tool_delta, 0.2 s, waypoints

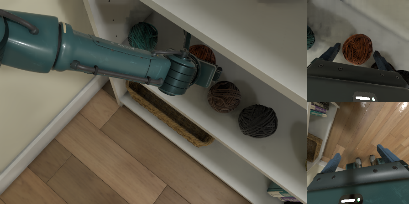R 248 381 -313, 0 100 0, 12 0 -99, 110. L 119 563 307, 36 77 52, 89 -11 -44, 101. Camera 1020, 2 94 34, 100 -2 0

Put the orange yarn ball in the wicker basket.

R500500500 L500500512500500500494
